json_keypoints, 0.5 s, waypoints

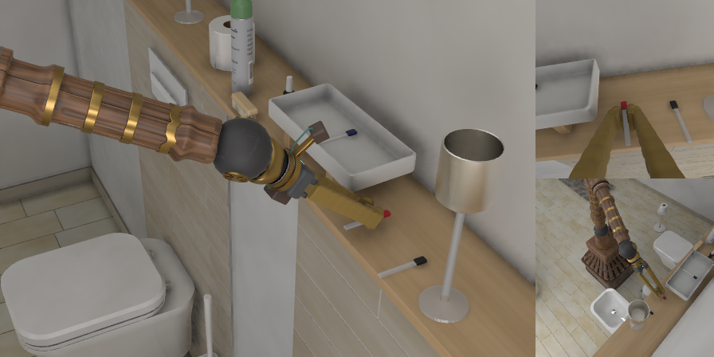R 889 -246 46, 76 1 -65, 2 -100 0, 8. Camera 218 -1172 934, 37 72 -59, 89 -45 1
{"arm": {"points": [797.4, -247.3, 123.3, 888.7, -231.6, 45.6, 889.1, -259.6, 45.6]}}

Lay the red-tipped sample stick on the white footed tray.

{"arm": {"points": [800.3, -237.9, 185.5, 892.1, -221.0, 108.7, 892.8, -249.8, 108.7]}}
